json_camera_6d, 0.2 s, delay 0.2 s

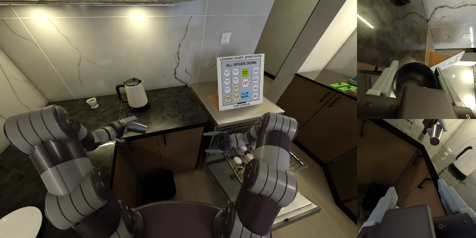R 159 134 678, -97 12 22, -11 -99 6, 83. L -265 25 684, 50 -32 80, 43 -71 -56, 71. Base. Head 0 43. Camera 1465, 0 -73 -68
{"right": {"position": [0.159, 0.134, 0.678], "rotation": [-0.222, -0.033, -0.974, -0.108, -0.992, 0.058], "gripper": 0.083}, "left": {"position": [-0.265, 0.025, 0.684], "rotation": [-0.748, -0.627, 0.219, 0.432, -0.709, -0.557], "gripper": 0.071}, "base": [0.000, 0.000, 0.000], "head": [0.001, 0.751]}

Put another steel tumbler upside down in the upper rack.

{"right": {"position": [0.099, 0.118, 0.629], "rotation": [-0.014, 0.131, -0.991, -0.026, -0.991, -0.131], "gripper": 0.083}, "left": {"position": [-0.147, 0.052, 0.650], "rotation": [-0.665, -0.579, 0.472, 0.150, -0.722, -0.675], "gripper": 0.061}, "base": [0.000, 0.000, 0.000], "head": [0.001, 0.751]}
